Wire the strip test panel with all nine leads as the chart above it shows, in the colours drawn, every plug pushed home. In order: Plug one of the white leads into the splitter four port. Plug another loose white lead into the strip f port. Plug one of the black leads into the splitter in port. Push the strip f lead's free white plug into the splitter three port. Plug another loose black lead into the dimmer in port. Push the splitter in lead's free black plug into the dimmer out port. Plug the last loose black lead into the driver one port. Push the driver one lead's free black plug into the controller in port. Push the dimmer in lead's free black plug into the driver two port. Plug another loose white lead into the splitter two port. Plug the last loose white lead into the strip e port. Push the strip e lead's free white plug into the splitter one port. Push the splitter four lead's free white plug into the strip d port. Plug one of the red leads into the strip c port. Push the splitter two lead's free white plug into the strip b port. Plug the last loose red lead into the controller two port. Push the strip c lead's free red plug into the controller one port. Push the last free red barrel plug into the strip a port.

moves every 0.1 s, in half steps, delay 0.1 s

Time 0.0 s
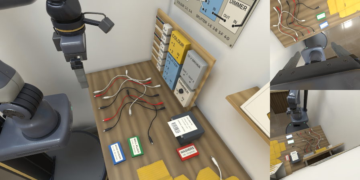C549 R461579335500600501522501402110e378529337

hold
B501496501
B505487504
B510474508
B514461511
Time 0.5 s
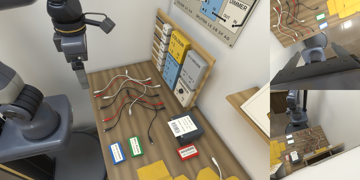C549 R462579333500600500523500403110e379529335

B518451514
B521445517
R502500500 B522443518
B521444517
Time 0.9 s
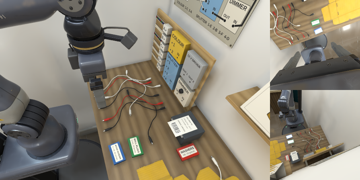C549 R476579317500600501527501404110e391529317

B520446516
B517454514
B513465511
B509476507
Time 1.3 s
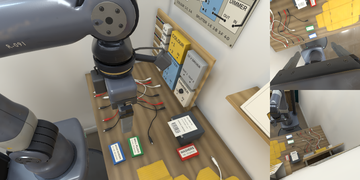C549 R490580302500600501531501405110e405529298

B504489503
hold
hold
hold
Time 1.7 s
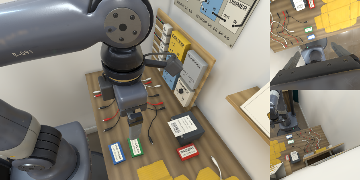C549 R492579299500600501532501405110e409529292

hold
R507512515502500498460
R514524537501500494460
R522540558503500492460
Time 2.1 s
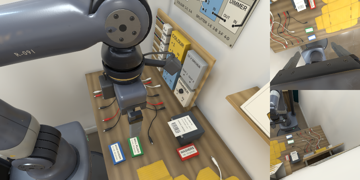C549 R493581302501600501532501405110e409529292

R529552576505500489500
R534558585505500487500
R532558587505500485460
R532558587507500485460
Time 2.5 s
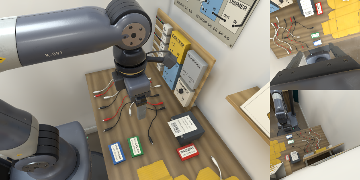C549 R499592318509600503532500405090e414529290

R532558585507500485460
R532558585505502485460
R532558585505502485460
R534558585507500485461
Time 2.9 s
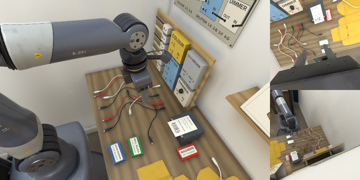C549 R506605337519598506531500405054e423528292

R534558587507500485500
R532558585505500487500
R532558585505500487500
R534558585507500485500
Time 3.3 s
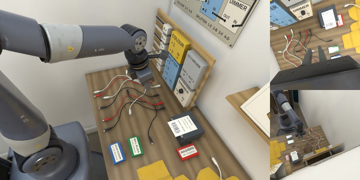C549 R513618356528596509531500405020e435528300

R534558587507500485500
R532558585505500485500
R532558585505500485500
R534558585507500485500
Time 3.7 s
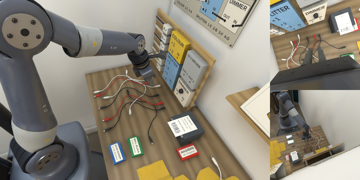C549 R520631375538592512530499405020e446532314

R534556583507500487500
R532558585505500487500
R532558585505500485500
R532558583505500485500
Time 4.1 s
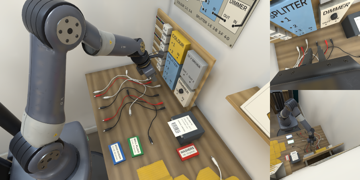C549 R526643394547587514530500405020e456541330

R531552577505500487500
R524540560505500489500
R516526539503500492500
R510512519
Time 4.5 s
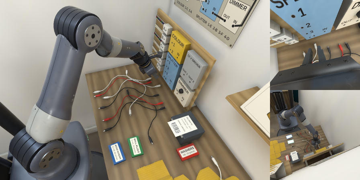C549 R532654409554583517530500405020e462552344

hold
hold
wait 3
R498496496
hold
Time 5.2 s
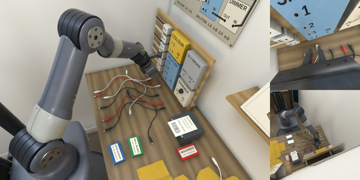C549 R533655411555582517530500405020e463554347

hold
hold
R500502498
R500516498e500518500
R500534498e500536498
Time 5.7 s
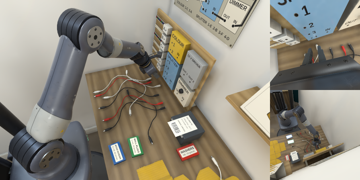C549 R533655410555582517530500405020e463556347

R500546496e500546500
R500546498e502544502
R500546498e502542502
R500536498e500538498
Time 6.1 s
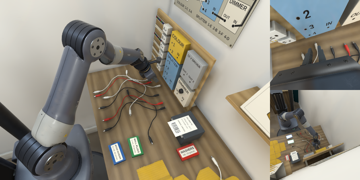C549 R533665410555582517530500405020e463563347

R498520498e495530494
hold
hold
hold
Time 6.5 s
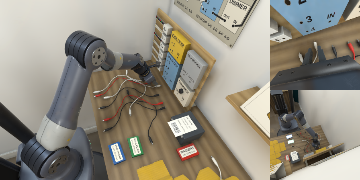C549 R533670410555582517530500405020e463569346

hold
hold
R508510497502500500500
R516520498
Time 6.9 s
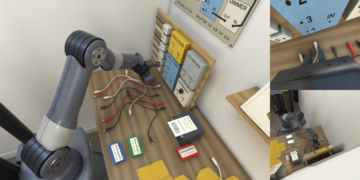C549 R533670410555582517530500405020e463569346

R520526502
R518526502502502500500
R514522501
R510516499
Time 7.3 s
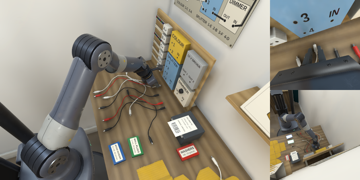C549 R537676411555582517529501404020e466573349

R504510500
R502502498
R500498498
hold
hold
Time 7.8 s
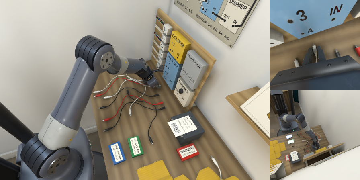C549 R538678411555582518529501404020e468575350

hold
R500498498500500500480
hold
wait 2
R498496498
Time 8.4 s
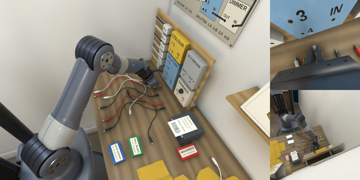C549 R538678411555582517529501404010e468575350

R489480495
R479462492
R471444491
R467436491500498500500
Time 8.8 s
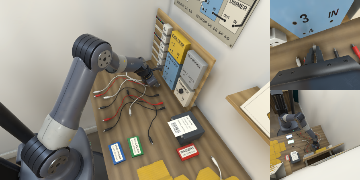C549 R536674411555582518529501404010e466572348

R478440498498496502500
R497452508496494504500
R517476512498494504500
R531496509
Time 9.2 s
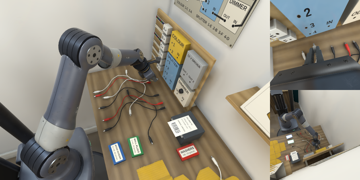C549 R532662411553583518532500405010e461566343

R525504506
hold
R502498498
hold
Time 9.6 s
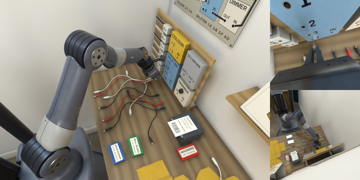C549 R536662413552583519533501406010e463568344

hold
hold
R506496501
R513496505500502500500
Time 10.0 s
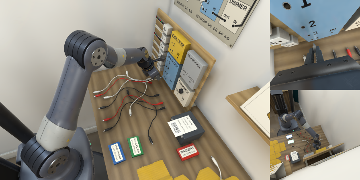C549 R536662413552583519533501406010e464568344

R514498503
R514498503
R512496503
R512496503
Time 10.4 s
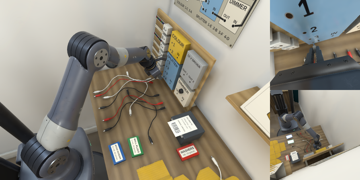C549 R540662414552583518532501405010e465570345

R512498503
R516498502
R520500504
R523502506
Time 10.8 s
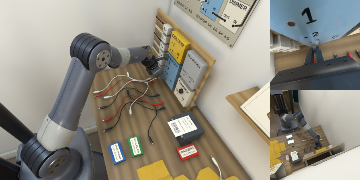C549 R541662415551584518532500405010e467571346

R520504504
hold
R508500499
R500496498
